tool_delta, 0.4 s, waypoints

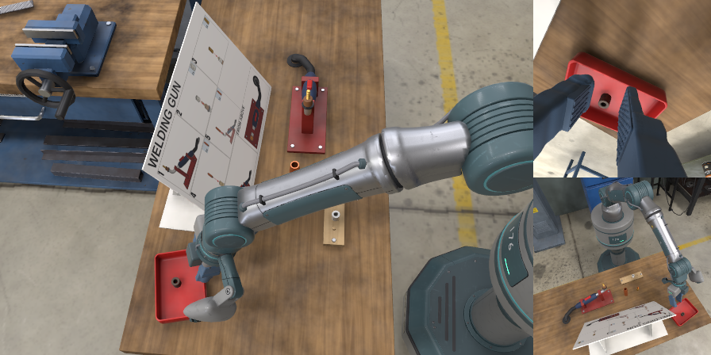R -169 854 274, -32 95 -3, 28 6 -96, 30. Base. Camera 928, -5 87 49, 100 6 0

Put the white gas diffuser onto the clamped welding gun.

R634497453494517447500 B500500500
